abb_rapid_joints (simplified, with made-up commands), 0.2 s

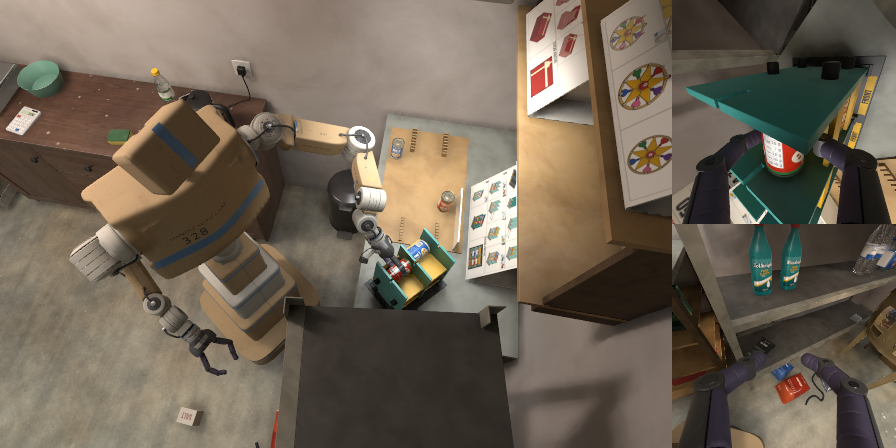R joints -34 -5 7 112 -14 -19 82, 334 -251 893, 85 11 -52, 17 -98 6, 40, tips 0 -29 146, 0 28 147. L joints 59 51 -66 98 -56 -45 108, 534 350 1022, 63 7 -77, -77 13 -62, 45, tips 0 30 145, 0 -31 146. Torso joints 643. Base. Camera 719 -104 2306, -32 30 -90, 71 71 -1
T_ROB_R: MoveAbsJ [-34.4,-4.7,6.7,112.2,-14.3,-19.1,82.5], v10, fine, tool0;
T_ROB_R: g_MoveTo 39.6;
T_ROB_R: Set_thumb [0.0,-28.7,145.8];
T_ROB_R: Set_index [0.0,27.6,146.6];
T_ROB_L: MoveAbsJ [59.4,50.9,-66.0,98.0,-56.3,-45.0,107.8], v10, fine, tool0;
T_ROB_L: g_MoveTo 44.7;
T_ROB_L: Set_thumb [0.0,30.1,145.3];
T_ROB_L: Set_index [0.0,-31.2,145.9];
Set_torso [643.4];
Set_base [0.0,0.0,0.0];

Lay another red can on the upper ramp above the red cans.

T_ROB_R: MoveAbsJ [-34.4,-4.7,6.7,112.2,-14.3,-19.0,82.5], v10, fine, tool0;
T_ROB_R: g_MoveTo 39.8;
T_ROB_R: Set_thumb [0.0,-28.1,145.9];
T_ROB_R: Set_index [0.0,28.1,146.1];
T_ROB_L: MoveAbsJ [57.0,51.5,-67.0,97.9,-47.2,-46.0,102.4], v60, fine, tool0;
T_ROB_L: g_MoveTo 30.1;
T_ROB_L: Set_thumb [0.0,-1.3,132.6];
T_ROB_L: Set_index [0.0,14.0,124.9];
Set_base [0.0,0.1,0.0];
